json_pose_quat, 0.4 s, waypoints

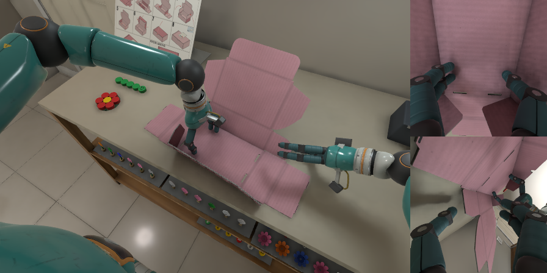R 580 -195 817, 9 87 -48, -67 41 62, 79, tips 0 -49 146, 12 47 147, -12 47 147. L 524 52 781, 1 -10 -99, -99 12 -2, 86, tips 0 52 145, 12 -51 147, -12 -51 147. Base. Camera 206 -155 1320, 49 31 -81, 48 -87 -4
{"right": {"position": [0.580, -0.195, 0.817], "rotation": [0.219, -0.286, 0.810, 0.462], "gripper": 0.079, "thumb": [0.000, -0.049, 0.146], "index": [0.012, 0.047, 0.147], "middle": [-0.012, 0.047, 0.147]}, "left": {"position": [0.524, 0.052, 0.781], "rotation": [0.030, 0.662, -0.747, 0.043], "gripper": 0.086, "thumb": [0.000, 0.052, 0.145], "index": [0.012, -0.051, 0.147], "middle": [-0.012, -0.051, 0.147]}, "base": [0.000, 0.000, 0.000]}

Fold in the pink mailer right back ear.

{"right": {"position": [0.571, -0.168, 0.798], "rotation": [0.220, -0.286, 0.811, 0.460], "thumb": [0.000, -0.048, 0.145], "index": [0.012, 0.048, 0.147]}, "left": {"position": [0.523, 0.052, 0.762], "rotation": [0.032, 0.659, -0.750, 0.049], "gripper": 0.087, "index": [0.012, -0.052, 0.147], "middle": [-0.012, -0.052, 0.147]}}
